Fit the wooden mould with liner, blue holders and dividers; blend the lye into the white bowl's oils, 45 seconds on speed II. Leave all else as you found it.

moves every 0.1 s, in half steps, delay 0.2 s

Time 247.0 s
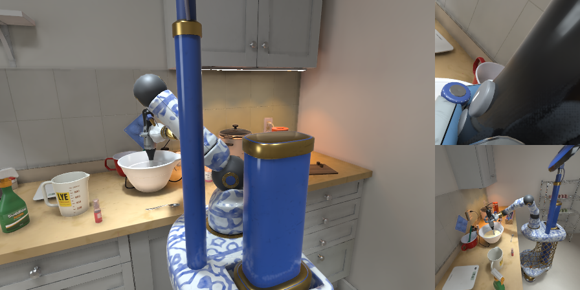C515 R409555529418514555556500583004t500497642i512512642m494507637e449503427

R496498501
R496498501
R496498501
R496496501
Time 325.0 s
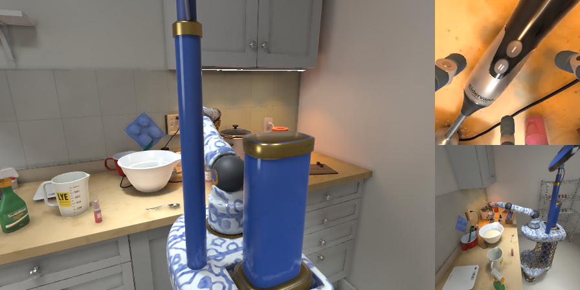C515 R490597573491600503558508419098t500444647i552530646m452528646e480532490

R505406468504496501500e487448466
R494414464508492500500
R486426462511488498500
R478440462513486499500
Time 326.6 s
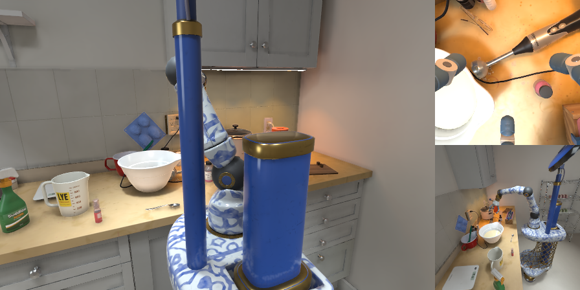C515 R465548541481586548589535471096t500444647i549528646m452528646e475486427

R451462456525474498500e530488433
R451462456525474500500
R458468462521478499500
R470474471516484500500
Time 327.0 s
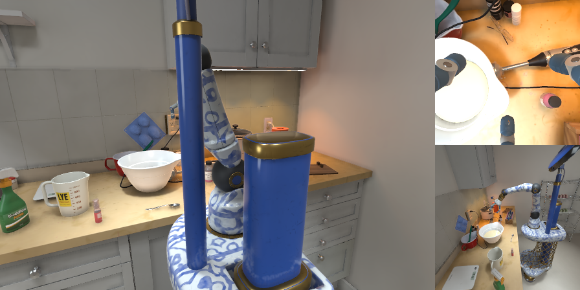C515 R455539532472576559593537496095t500444647i548528646m452528646e483483413

R483484484510490500500
R493494494
hold
hold
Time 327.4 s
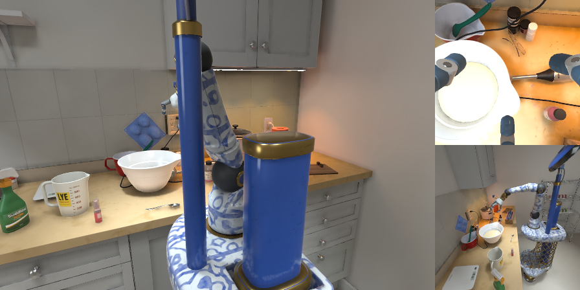C515 R449534526466569563593536510095t500444647i548528646m452528646e483483406

hold
hold
hold
hold
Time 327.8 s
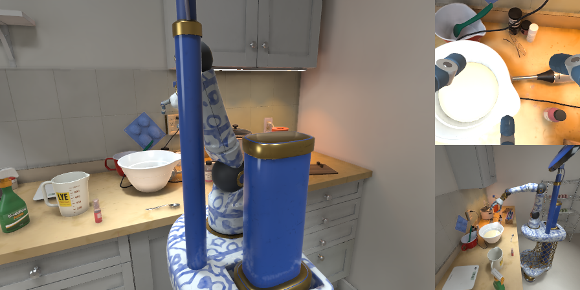C515 R449535527466570563593537510095t500444647i548528646m452528646e483483407

hold
hold
hold
hold
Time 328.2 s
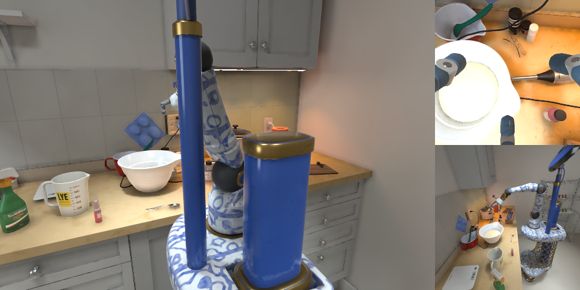C515 R449535527466570563593537510095t500444647i548528646m452528646e483483407

hold
hold
hold
hold
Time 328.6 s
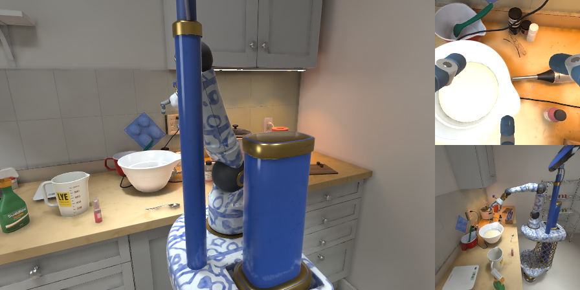C515 R449535527466570563593537510095t500444647i548528646m452528646e483483407

hold
hold
hold
hold
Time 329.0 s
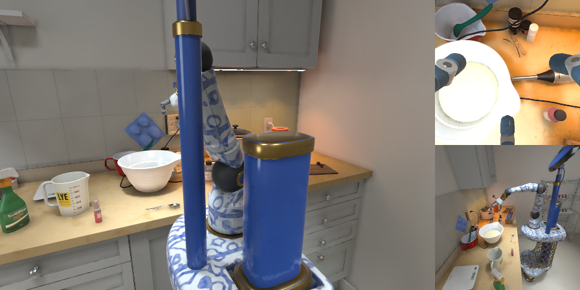C515 R449535527466570563593537510095t500444647i548528646m452528646e483483407

done
